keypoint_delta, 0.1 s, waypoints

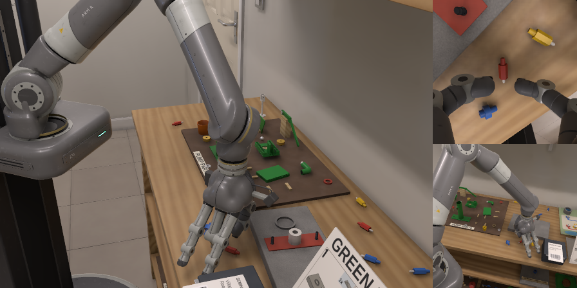R 28 640 785, -1 100 -2, -58 -3 -81, 23, tips 0 -25 157, 30 125 157, 0 22 160, -30 125 157. Camera 675, 0 46 89, 100 0 0

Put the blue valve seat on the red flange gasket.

R501506500497500496503500503t500501500i500500500m500500500r500501499
